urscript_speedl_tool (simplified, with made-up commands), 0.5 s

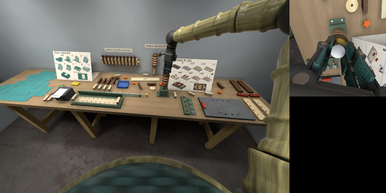R 178 403 706, 0 100 -1, 49 0 87, 26. Base. Camera 656, 0 70 72, 100 0 0

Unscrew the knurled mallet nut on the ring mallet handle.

speedl(in_tool([0.001, 0.001, -0.001, 0.01, 0.01, -0.62]), a=5)
rq_move(255)
set_base([0.000, 0.000, 0.000])
